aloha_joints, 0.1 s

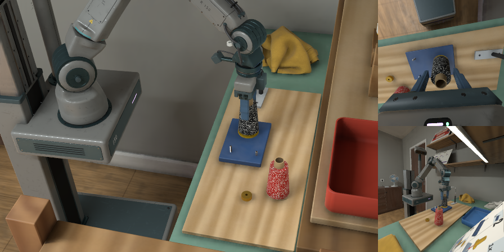R joints -31 33 -46 101 27 58 -18, 563 -24 969, 0 -1 -100, 13 99 -1, 61. Torso joints 493. Camera 732 -1211 1945, -21 73 -65, 97 22 -7
[-0.545, 0.575, -0.804, 1.758, 0.472, 1.012, -0.307, 0.56, 0.493]

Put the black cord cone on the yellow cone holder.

[-0.545, 0.575, -0.804, 1.758, 0.472, 1.012, -0.307, 0.65, 0.493]
